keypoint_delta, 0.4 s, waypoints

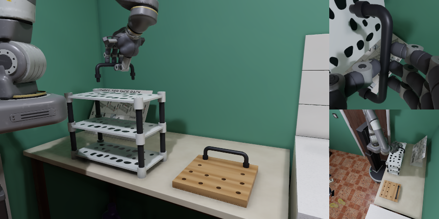R -201 -10 940, -51 58 64, -36 -81 45, 10, tips 0 -17 175, 30 17 178, 0 17 178, -30 17 178. Camera 410, 0 20 98, 100 2 0

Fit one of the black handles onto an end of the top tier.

R388520578458492464461508450t500517493i500491497m500491497r500490496
